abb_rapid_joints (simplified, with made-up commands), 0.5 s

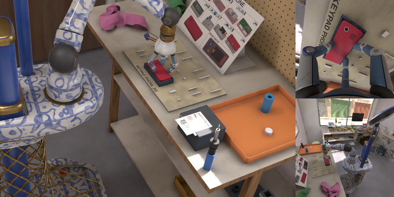R joints 125 -44 102 110 48 68 -49, 474 -5 50, -1 1 -100, 99 13 -1, 52, tips 0 -37 147, 26 19 145, -26 19 145. Torso joints 548. Base. Camera -265 -1440 1351, 32 66 -68, 93 -35 10
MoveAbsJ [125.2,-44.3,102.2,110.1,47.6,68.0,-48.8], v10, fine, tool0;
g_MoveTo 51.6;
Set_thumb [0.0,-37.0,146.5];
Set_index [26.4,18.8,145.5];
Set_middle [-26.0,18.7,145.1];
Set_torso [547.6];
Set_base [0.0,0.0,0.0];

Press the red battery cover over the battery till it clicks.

MoveAbsJ [125.6,-44.7,103.0,110.6,48.3,67.1,-49.3], v10, fine, tool0;
g_MoveTo 36.7;
Set_thumb [0.0,-29.6,145.3];
Set_index [24.3,14.1,144.6];
Set_middle [-25.0,14.7,144.1];
Set_base [-0.1,0.1,0.0];
